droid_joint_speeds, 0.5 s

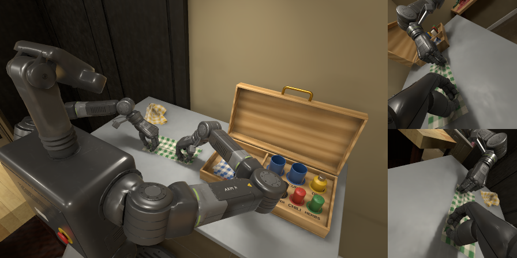R joints 71 36 -78 100 93 -60 -35, 422 -35 15, 0 0 -100, -5 100 0, 8, tips 15 38 124, 24 62 125, 7 59 125, -10 42 58, -22 41 54. L joints 62 56 -69 113 91 -59 -32, 399 151 16, 0 0 -100, -17 99 0, 7, tips 17 -37 124, 24 -63 125, 7 -56 125, -10 -41 59, -21 -40 53. Torso joints 277. Base. Camera -138 -441 724, 66 43 -62, 53 -85 -1

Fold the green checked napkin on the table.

[-0.01, 0.03, 0.01, 0.01, 0.01, -0.01, -0.02, 0.62, 0.000, -0.008, 0.000, 0.000, 0.004, 0.000, -0.001, 0.008, 0.000, 0.000, -0.002, 0.010, -0.001, -0.001, 0.005, -0.01, 0.03, 0.01, 0.01, 0.01, 0.01, -0.01, 0.60, 0.000, 0.009, 0.001, 0.000, -0.010, 0.001, 0.000, -0.014, -0.001, 0.000, 0.003, 0.006, -0.001, 0.000, 0.008, 0.000, 0.000, 0.000, 0.000]
